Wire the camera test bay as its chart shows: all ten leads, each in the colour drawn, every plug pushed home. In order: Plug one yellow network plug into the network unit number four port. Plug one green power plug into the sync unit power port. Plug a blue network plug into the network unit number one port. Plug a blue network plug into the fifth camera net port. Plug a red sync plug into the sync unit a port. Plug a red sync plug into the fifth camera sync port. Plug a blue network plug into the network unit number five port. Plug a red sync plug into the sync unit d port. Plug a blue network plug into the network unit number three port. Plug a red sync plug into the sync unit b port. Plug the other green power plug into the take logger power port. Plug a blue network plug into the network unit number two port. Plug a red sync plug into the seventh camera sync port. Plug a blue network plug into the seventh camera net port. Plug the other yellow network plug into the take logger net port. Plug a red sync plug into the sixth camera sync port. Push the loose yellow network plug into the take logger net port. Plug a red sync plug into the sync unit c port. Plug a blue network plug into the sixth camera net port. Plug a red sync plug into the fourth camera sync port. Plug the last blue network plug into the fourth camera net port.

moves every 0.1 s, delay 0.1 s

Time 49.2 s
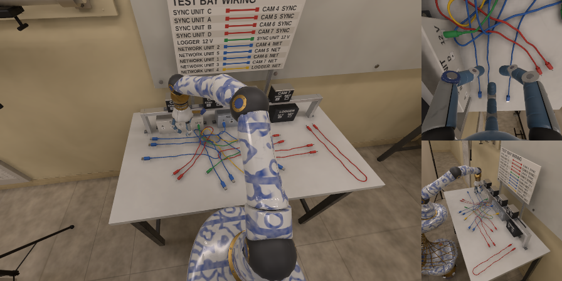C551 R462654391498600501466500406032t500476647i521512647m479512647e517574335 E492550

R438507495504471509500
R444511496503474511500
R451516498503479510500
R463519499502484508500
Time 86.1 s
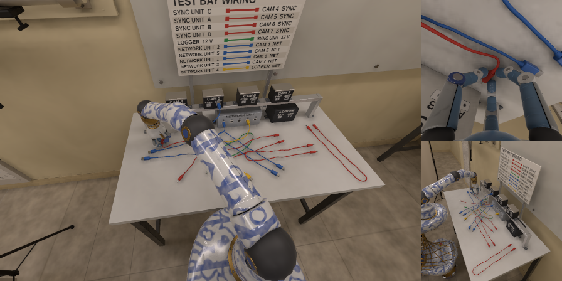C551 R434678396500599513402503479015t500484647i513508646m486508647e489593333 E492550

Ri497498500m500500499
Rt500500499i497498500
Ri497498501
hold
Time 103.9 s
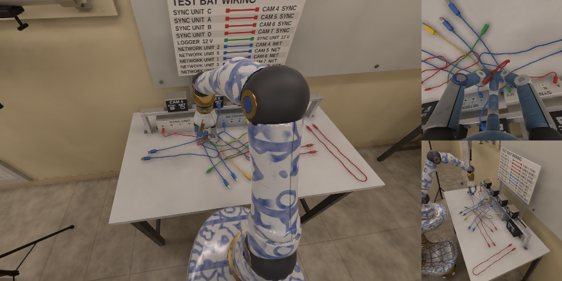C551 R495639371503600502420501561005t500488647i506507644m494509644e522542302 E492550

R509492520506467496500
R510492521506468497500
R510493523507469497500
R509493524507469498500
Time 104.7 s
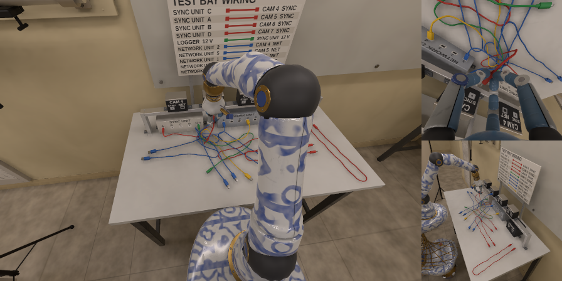C551 R503635393499597523403505475005t500488647i506507644m494509644e529545307 E492550

R500508527503492500500
R498509523502497500500
R498508516501499500500
R498505510t500520489i484487488m516486487
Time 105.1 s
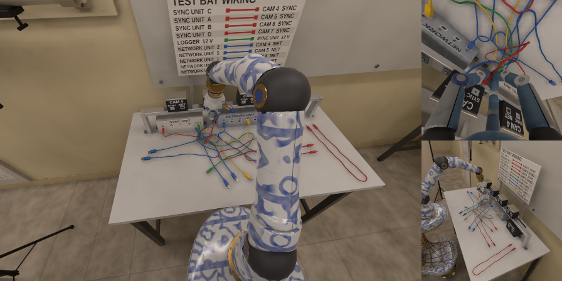C551 R503638403497597525406505467005t500488647i506507644m494509644e530550315 E492550

R499503505t500517491i488489491m512488491
hold
hold
R500499500
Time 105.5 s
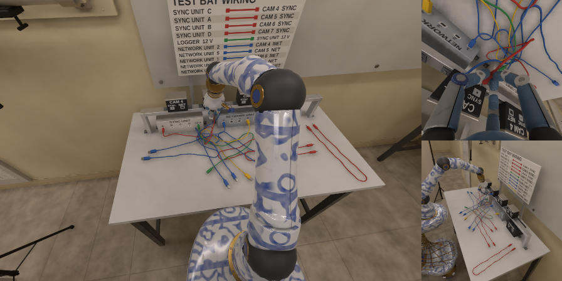C551 R502639404497597526406506467006t500488647i506507644m494509644e529551316 E492550

R499499501
R496498504499502500500
R494496507497505500500
R493496508496506500500
R493496508496506500500
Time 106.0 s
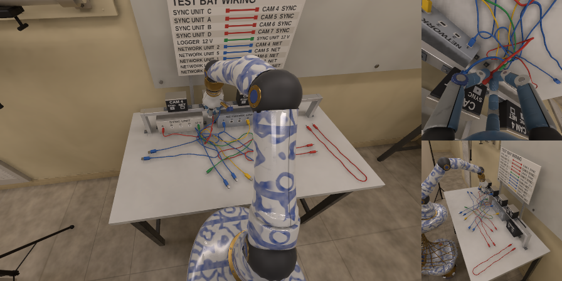C551 R501638406498597523404505471006t500488647i506507644m494509644e527553319 E492550

R495498507
R497500507
R498501506
R497501506
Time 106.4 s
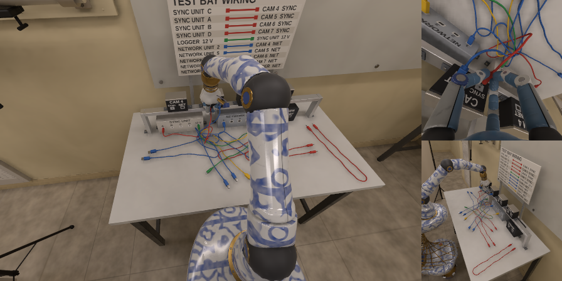C551 R499637409499598520403504475006t500488647i506507644m494509644e526556322 E492550

R497502505
R498502505501500500500
R500498503506498500500
R500495502510496501500
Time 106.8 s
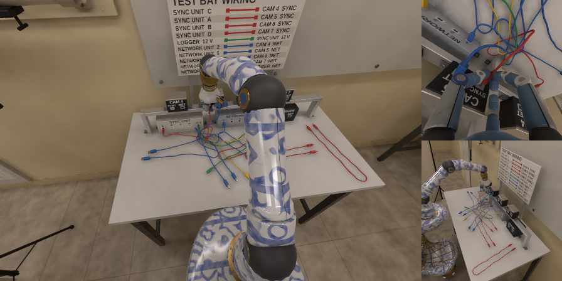C551 R498638411499598522403504475006t500488647i506507644m494508644e525557323 E492550

R500494501509496501500t500518490i487488490m513487489
Rt500520489i484487488m516486487
Rt500522487i482486486m518485485
Rt500523487i481485485m519484484
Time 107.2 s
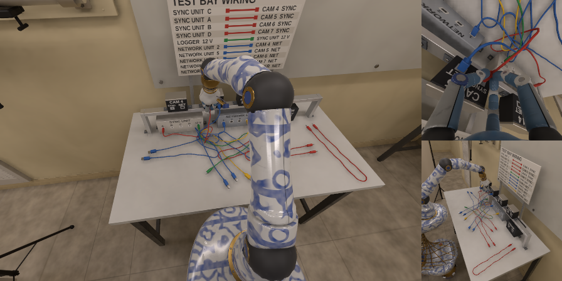C551 R498636412497595530404506472005t500488647i506507644m495508644e526554320 E492550

Rt500524486i480485484m520483483
R499500503t500525485i479484483m521483482
R499500505i479484482
R499499506m521482481
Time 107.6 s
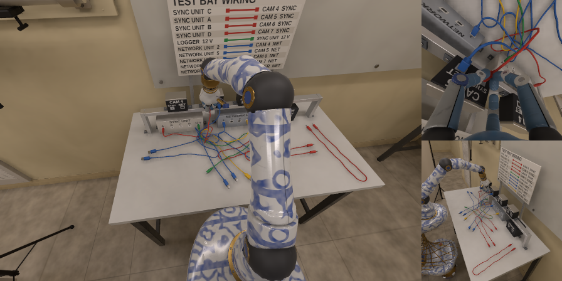C551 R498636412497595530404506472005t500488647i506508644m495509645e526554320 E492550

R499499506
R499499507
R498500508
R498500509
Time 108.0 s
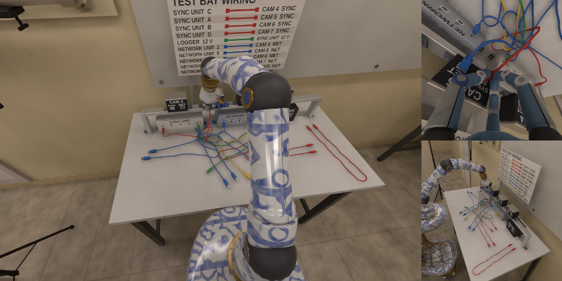C551 R498636414497595530404506472005t500489647i506508644m496509644e526555322 E492550

hold
R499500508
hold
hold
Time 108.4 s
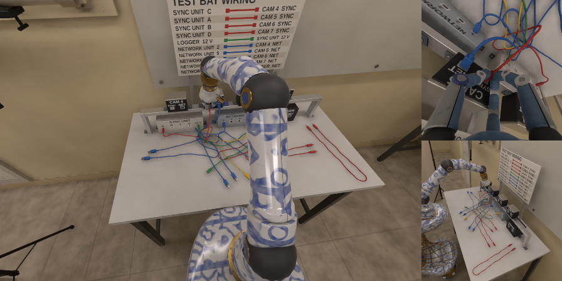C551 R498636415497595530404506472005t500489647i507508644m496509644e526556323 E492550

hold
R499500501
R500500498
R500500498
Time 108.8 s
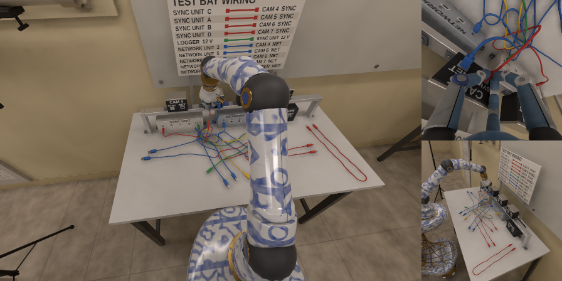C551 R498636414497595530404506472005t500489647i506508644m496509645e526555321 E492550

hold
R500500499
hold
Rm521484481
Rt500516490i486488489m514488488
Rt500502497i500497498m500496497
Rt500491499i511503502m489503501
